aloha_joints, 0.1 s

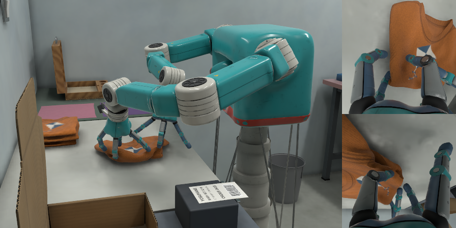R joints 86 4 -79 88 65 -73 23, 362 156 50, 20 26 -95, 13 95 29, 32, tips 0 -23 123, 93 0 112, 0 23 123, -96 0 109. L joints 65 52 -64 96 -93 69 -45, 497 172 43, 5 -33 -94, -15 -94 32, 44, tips 0 28 123, 40 0 123, 0 -30 123, -96 0 108. Torso joints 386. Base. Camera 442 1283 484, -10 -95 -28, -99 10 0
[1.131, 0.911, -1.122, 1.668, -1.622, 1.203, -0.787, 0.35, 0.000, 0.028, 0.123, 0.040, 0.000, 0.123, 0.000, -0.030, 0.123, -0.096, 0.000, 0.108, 1.501, 0.064, -1.384, 1.540, 1.130, -1.275, 0.408, 0.26, 0.000, -0.023, 0.123, 0.093, 0.000, 0.112, 0.000, 0.023, 0.123, -0.096, 0.000, 0.109, 0.386, 0.000, 0.000, 0.000]

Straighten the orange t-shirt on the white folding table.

[1.142, 0.918, -1.115, 1.670, -1.610, 1.215, -0.789, 0.35, 0.000, 0.028, 0.124, 0.040, 0.000, 0.123, 0.000, -0.029, 0.123, -0.096, 0.000, 0.108, 1.514, 0.070, -1.371, 1.549, 1.146, -1.289, 0.403, 0.26, 0.000, -0.023, 0.123, 0.096, 0.000, 0.108, 0.000, 0.023, 0.123, -0.097, 0.000, 0.109, 0.386, 0.000, 0.000, 0.000]
